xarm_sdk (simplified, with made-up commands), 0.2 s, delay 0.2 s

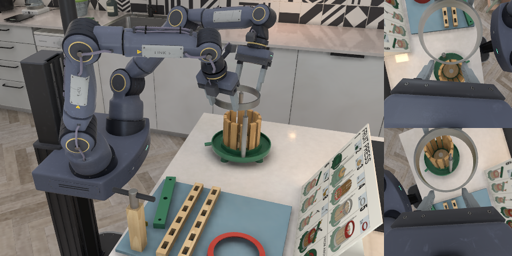R 501 -104 293, 14 40 -91, 94 -33 0, 68. L 554 49 293, -13 -39 -91, -95 32 0, 68. Base. Camera 659 -1127 789, -21 85 -49, 97 24 -1
right.set_servo_cartesian([500.9, -103.7, 292.6, -180.0, -24.7, 70.8])
right.set_gripper_position(529)
left.set_servo_cartesian([553.9, 49.2, 293.1, -180.0, -24.3, -108.6])
left.set_gripper_position(529)
base.move(0.0, 0.0, 0.0)

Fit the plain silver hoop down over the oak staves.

right.set_servo_cartesian([501.6, -101.2, 293.2, -180.1, -25.2, 70.9])
right.set_gripper_position(526)
left.set_servo_cartesian([552.3, 46.3, 293.5, -180.0, -24.9, -109.0])
left.set_gripper_position(526)
base.move(1.2, 14.6, 0.1)
